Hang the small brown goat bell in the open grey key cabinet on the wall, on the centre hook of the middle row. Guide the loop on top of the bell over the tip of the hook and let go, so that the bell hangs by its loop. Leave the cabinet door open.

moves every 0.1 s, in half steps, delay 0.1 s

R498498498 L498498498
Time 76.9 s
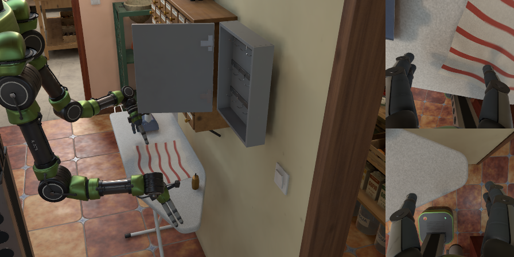C530 R476778576537592513536499407126t500425646i512574647m488574647e376718541 L427778723518598504549495413126t500575645i512426647m488426647e353712671

hold
Re502506500 Le502506500
Re502516500 L498496498e500516500
Re500526500 Le500526500
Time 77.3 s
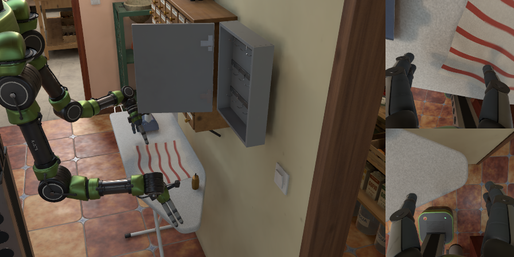C530 R476778576537592513536498407126t500425646i512574647m488574647e376718541 L427778723518598504549495413126t500575645i512426647m488426647e353712671

Re500532500 Le500534498
R498496500e502538500 Le500540500
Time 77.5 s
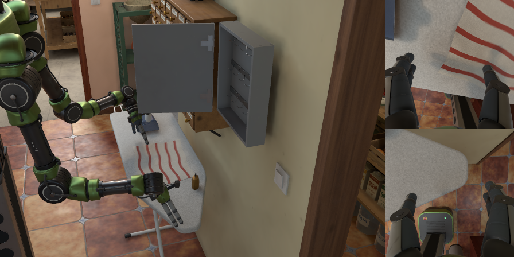C530 R476778576537592513536498407126t500425646i512574647m488574647e376720541 L427778723518598504549495413126t500575645i512426647m488426647e352714671

Re502544500 Le500544500
Re504548500 Le502548500
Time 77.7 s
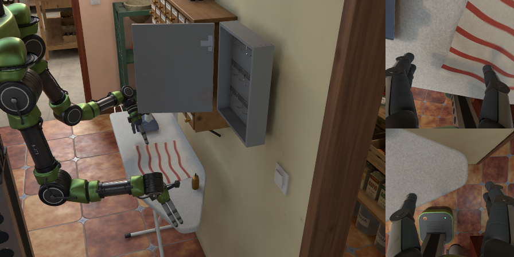C530 R476778576537592513536498407126t500425646i512574647m488574647e376725541 L427778723518598504549495413126t500575645i512426647m488426647e352719671

Re504550500 Le502550502
R500498498e506552500 Le502550502
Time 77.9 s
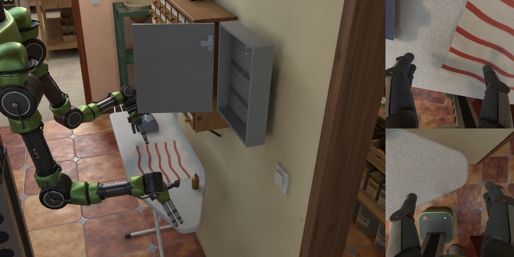C530 R476778576537592513536498407126t500425646i512574647m488574647e376729541 L427778723518598504549495413126t500575645i512426647m488426647e352723671

Re508552502 Le504550504
Re508550502 Le504550504
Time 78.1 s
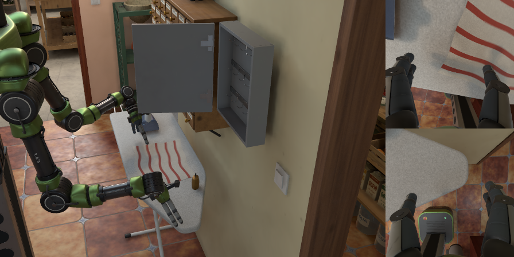C530 R476777576537592513536498407126t500425646i512574647m488574647e376731541 L427778723518598504549495413126t500575645i512426647m488426647e352726671

Re508546502 L500498500e504544506
R498500498e508540502 Le504538506
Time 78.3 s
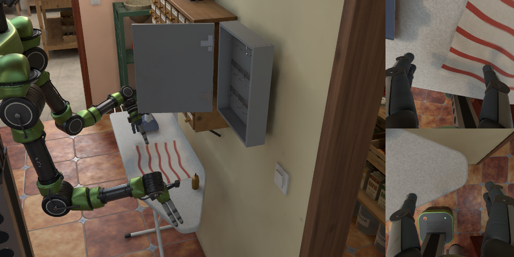C530 R476777576537592513536498407126t500425646i512574647m488574647e376736541 L427778723518598504549495413126t500575645i512426647m488426647e352730671

Re508532502 Le504530506
L498500498
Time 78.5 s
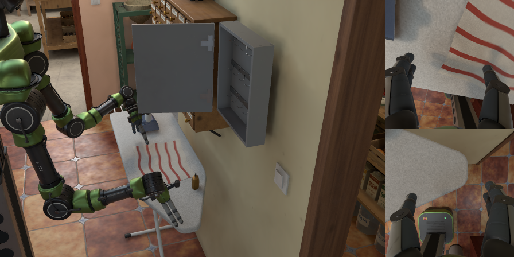C530 R476777576537592513536498407126t500425646i512574647m488574647e377739541 L427778724518598504549495413126t500575645i512426647m488426647e352733671

Re506516500 Le502514502
hold
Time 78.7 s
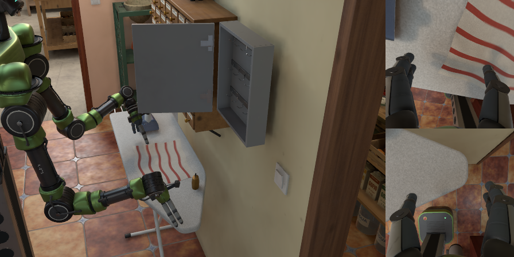C530 R476778576537592513536498407126t500425646i512574647m488574647e377742541 L427778724518598504549495413126t500575645i512426647m488426647e353736671

hold
hold
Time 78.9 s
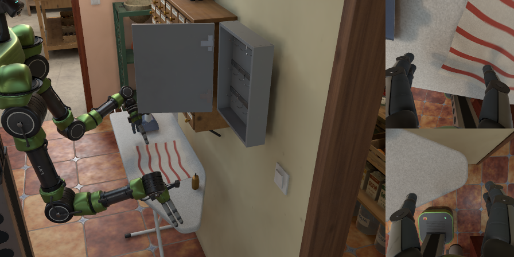C530 R476778576537592513536498407126t500425646i512574647m488574647e378743541 L427778723518598504549495413126t500575645i512426647m488426647e353737671

hold
R496498516502504494500t500506500i500494500m500494500
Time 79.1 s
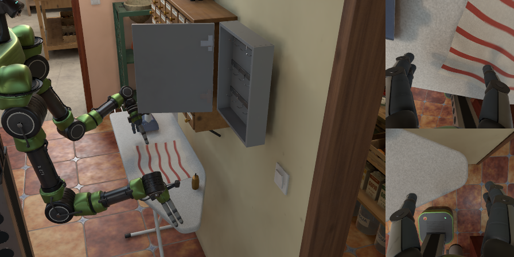C530 R476777576537592513536498407126t500425646i512574647m488574647e378743541 L427778723518598504549495413126t500575645i512426647m488426647e353737671

R493494536502510488500t500512500i500488500m500488500
R487488564502516480500t500511500i500489500m500489500
